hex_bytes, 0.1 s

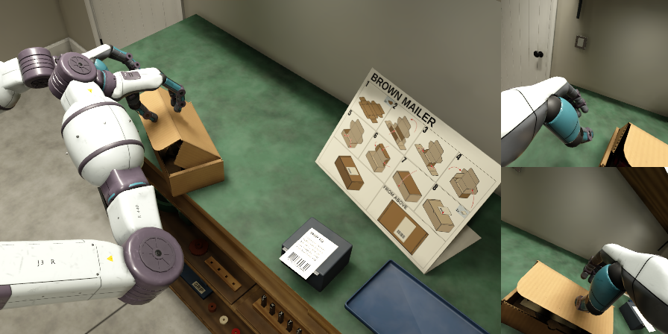R -225 826 969, 32 94 13, 86 -34 38, 42, tips 22 27 153, 30 89 155, 6 90 155. L -341 871 1153, 76 65 -4, -22 19 -96, 37, tips 21 -30 153, 30 -87 155, 6 -87 155. Base. Camera 1866, -1 73 68, 100 1 0

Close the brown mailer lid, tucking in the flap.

800800800800800800A4E8008008008008008008008008008357857F97797A09688838008298008007D08008007D5800800800800
